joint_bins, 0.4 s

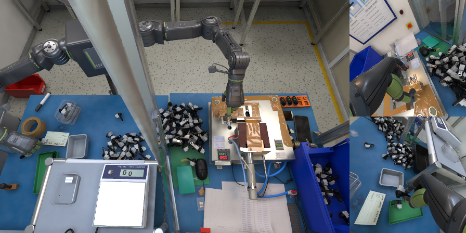R joints 75 75 -57 96 107 -85 -33, 434 -365 177, -11 -7 -99, 55 83 -12, 0, tips 16 38 124, 17 55 126, 6 45 65, -10 42 58, -22 41 52. L joints 101 82 -85 84 99 -70 -6, 484 487 210, -2 -9 -100, -98 18 0, 40, tips 16 -9 116, 15 -85 117, 7 -43 74, -10 -40 66, -21 -39 59. Torso joints 446. Base. Camera 829 193 1014, -41 7 -91, 24 97 -3

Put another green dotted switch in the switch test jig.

136 127 132 163 111 147 220 0 128 128 128 128 128 128 128 128 128 128 128 128 128 128 128 128 128 128 128 128 128 128 107 128 128 128 128 128 128 128 128 128 128 128 128 128 128 128 128 128 128 128
